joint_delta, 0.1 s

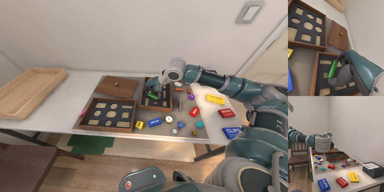R joints 76 66 -73 122 76 -66 16, 481 -167 93, -3 -9 -100, 77 63 -8, 43, tips 15 7 124, 16 84 125, 6 45 63, -10 42 56, -22 42 51. Torso joints 577. Base. Head -14 49. Camera 128 -24 515, 64 -16 -76, -25 -97 0

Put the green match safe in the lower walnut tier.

R507422498475520477458484t501519499i501483499m500500500r500500500l500500500 B500500500 E501500
